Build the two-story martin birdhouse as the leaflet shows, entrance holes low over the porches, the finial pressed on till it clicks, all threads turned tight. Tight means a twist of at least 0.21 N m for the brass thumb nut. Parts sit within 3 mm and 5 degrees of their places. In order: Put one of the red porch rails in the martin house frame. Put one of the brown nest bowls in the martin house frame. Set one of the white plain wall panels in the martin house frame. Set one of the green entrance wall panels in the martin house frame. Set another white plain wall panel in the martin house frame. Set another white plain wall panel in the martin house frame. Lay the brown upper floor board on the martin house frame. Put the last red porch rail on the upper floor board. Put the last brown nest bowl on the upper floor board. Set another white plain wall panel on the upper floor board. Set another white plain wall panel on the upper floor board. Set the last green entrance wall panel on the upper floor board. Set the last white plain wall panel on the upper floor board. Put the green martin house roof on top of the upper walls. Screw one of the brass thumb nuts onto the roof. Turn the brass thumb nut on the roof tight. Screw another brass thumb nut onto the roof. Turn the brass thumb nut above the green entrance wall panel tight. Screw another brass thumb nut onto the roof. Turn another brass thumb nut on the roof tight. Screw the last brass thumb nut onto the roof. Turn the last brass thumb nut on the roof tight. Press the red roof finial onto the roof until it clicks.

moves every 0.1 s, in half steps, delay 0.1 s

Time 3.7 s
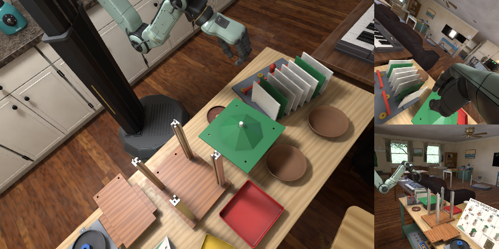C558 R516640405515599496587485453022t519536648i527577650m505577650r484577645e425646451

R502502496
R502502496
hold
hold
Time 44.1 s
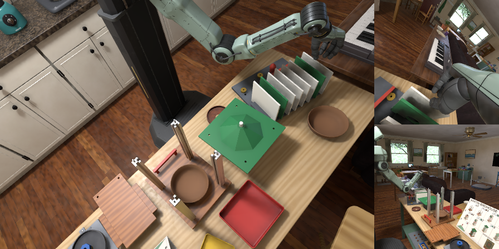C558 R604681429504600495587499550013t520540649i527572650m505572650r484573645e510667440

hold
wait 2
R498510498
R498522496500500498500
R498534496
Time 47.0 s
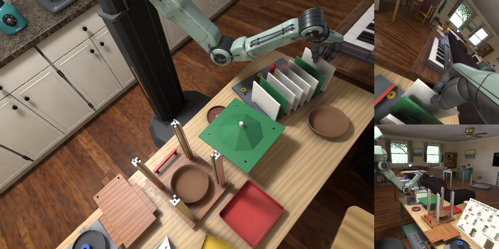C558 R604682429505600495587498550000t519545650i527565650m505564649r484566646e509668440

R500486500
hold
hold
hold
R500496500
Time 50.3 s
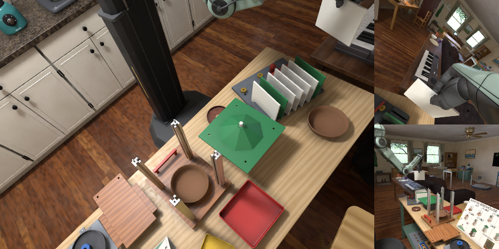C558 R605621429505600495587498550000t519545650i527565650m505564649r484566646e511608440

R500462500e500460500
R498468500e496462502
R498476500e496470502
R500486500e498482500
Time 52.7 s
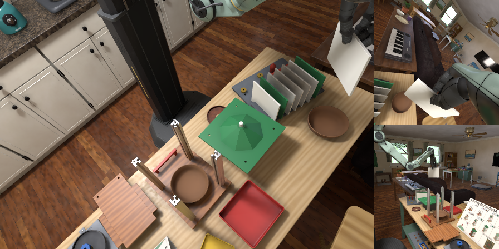C558 R580605362505599489600496505000t520545650i527565650m505564649r484566646e496596412

R428494403496522500500
R422494405496522498500
R418494408496524498500
R416496412496524500500
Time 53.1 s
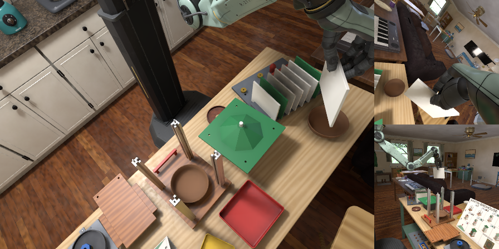C558 R566604343504599486599495490000t520545650i527565650m505564649r484566646e490595406

R412496416496522500500
R408496422496522500500
R405496424496522500500
R401496428496522500500
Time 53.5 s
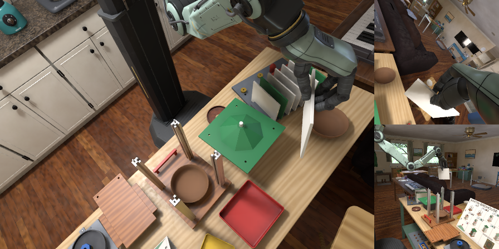C558 R543603321502599483596494471000t520545650i527565650m505564649r484566646e478594399

R399496434498522500500
R395500439498522500500
R391502445498522500500
R388504453500522500500
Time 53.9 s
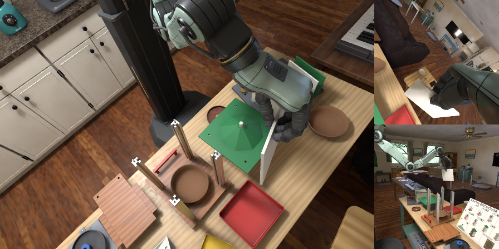C558 R524603308500598482590493458000t520545650i527565650m505564649r484566646e470594395

R386506459502520500500
R385512471506520500500
R387516483508518500500
R404518494508514500500
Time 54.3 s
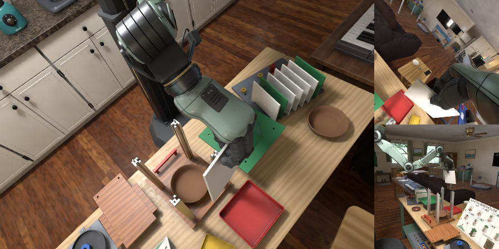C558 R495605299498599486581494442000t520545650i527565650m505564649r484566646e456595393

R424516501508512500500
R448512504508508500500
R470508503506504500500
R488504503
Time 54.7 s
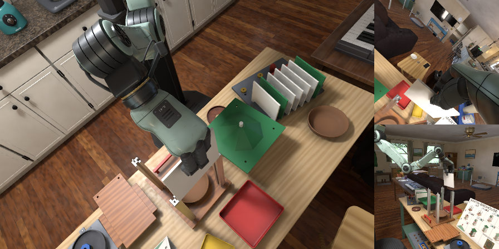C558 R481608299498600491577496436000t520545650i527565650m505564649r484566646e451596393

hold
hold
hold
hold
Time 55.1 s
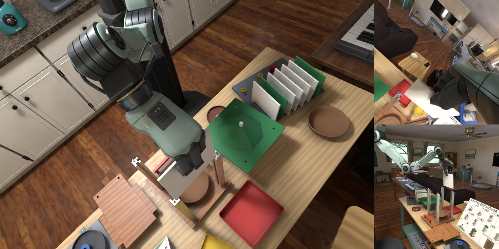C558 R479609299498600492576497436000t520545650i527565650m505564649r484566646e450596393

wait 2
R500502500
R502506500502502502500
R502512500506502504500
R502514500506500504500
R502516498506500504500
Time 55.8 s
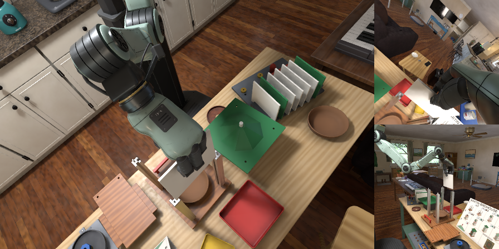C558 R479611299496600495576499435000t520545650i527565650m505564649r484566646e450595393

R504516498506500504500
R502514500
R500512502
R500512502
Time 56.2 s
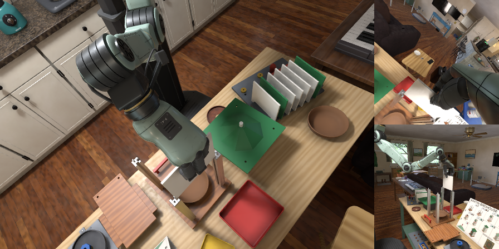C558 R479615299494600499576504435000t520545650i527565650m505564649r484566646e451595392

R500512500
R500512500
R500510500
hold
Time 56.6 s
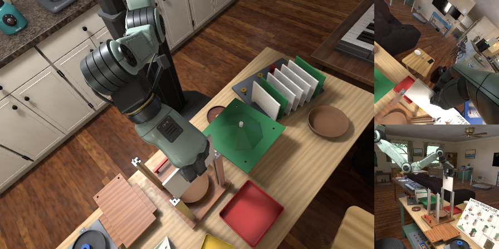C558 R479617299494600499576504435000t520545650i527565650m505564649r484566646e451596393

hold
hold
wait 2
R500512500
R500526500
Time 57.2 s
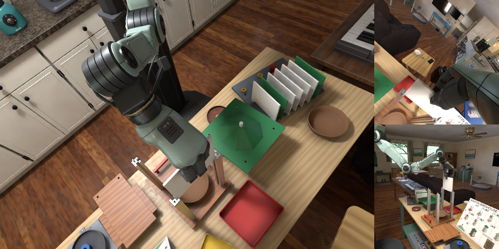C558 R479618299494600498576503435000t520545650i527565650m505564649r484566646e451596394

R500548502
R500566502
R500580500
R500586500
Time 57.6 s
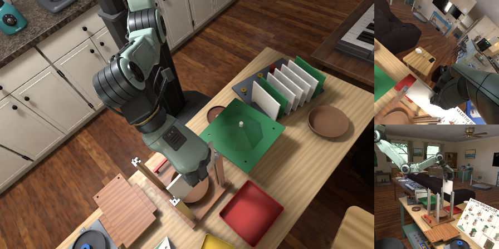C558 R479630299494600499576504435000t520545650i527565650m505564649r484566646e451600397

R500588500
R500586500
R500586502
R500586500
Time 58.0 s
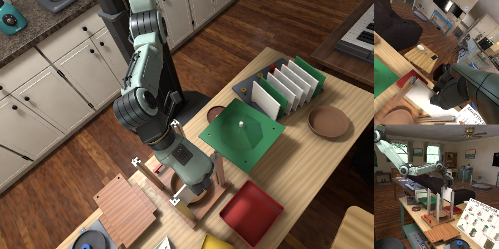C558 R479650299494600499576504435000t520545650i527565650m505564649r484566646e451603401

R500586500
R500586500
R500586502
R500584500
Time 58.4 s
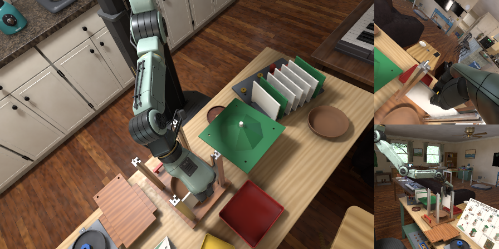C558 R479667299494600499576504435000t520545650i527565650m505564649r484566646e451603401

R500578500
R500568500
R500548500
R500528498
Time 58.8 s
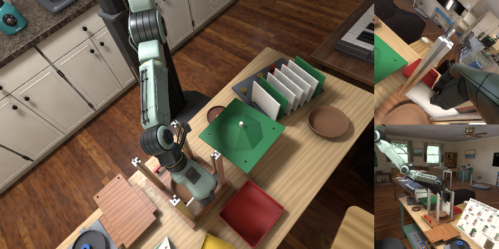C558 R479684299494600499576504435000t520545650i527565650m505564649r484566646e451600397

hold
R500502500
hold
hold
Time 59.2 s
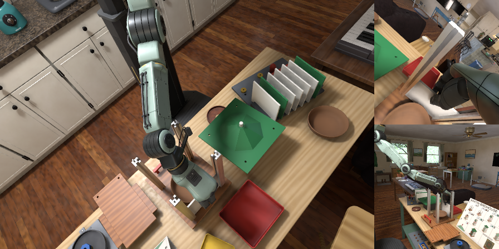C558 R479688299494600499576504435000t520545650i527565650m505564649r484566646e451598395

Rt500502499i500499499m500499499
Rt499500500i500499500m500499500
Rt500499500i500501500m500501500r500501500
hold
Ri500501500m500501500r500502500
Rt500500499i500501500m500502500r500502500
Rt500496499i500505500m500506500r500505500
Rt500494499i500507500m500507501r500505500
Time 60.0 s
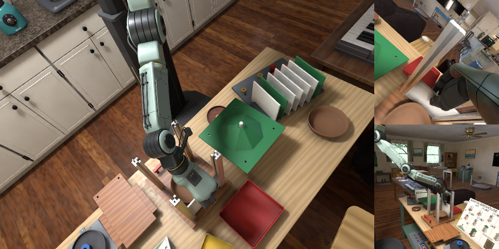C558 R479688299494600499576504435005t519543650i527567650m505567649r484568645e451598395

R502494500t500496499
R502484500t500499500i500502501m500501501
R500468500t500502500i500499500
R500446502
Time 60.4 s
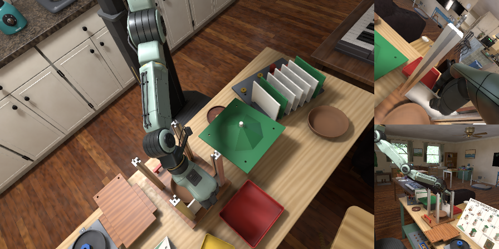C558 R479686299494600498576503435016t519538649i527574650m505572650r483573646e451600397

R500426502
R500414502
R500406500m500501500
R500404500
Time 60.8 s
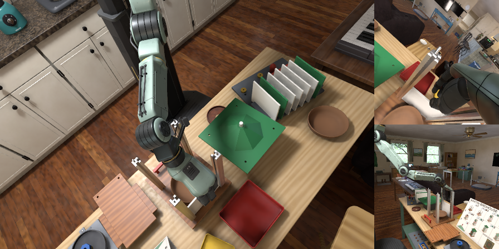C558 R479669299494600498576503435013t519540649i527572650m505572650r483573646e450604402

R500410500
R500422500
R506438500
R520452497502496500500
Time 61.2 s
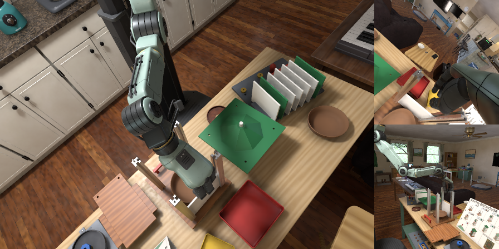C558 R479651299494600498576503435013t519540649i527572650m505573650r483573646e451603401

R542466498502492502500
R570472501500486502500
R594476508498482502500
R613482517498478502500
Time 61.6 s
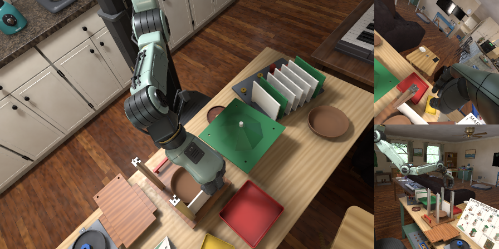C558 R491643299493600497581504441013t519540649i527572650m505573650r483573646e457600398

R619490529498476502500
R618498541496476502500
R614506551496476500500
R611512557498476500500
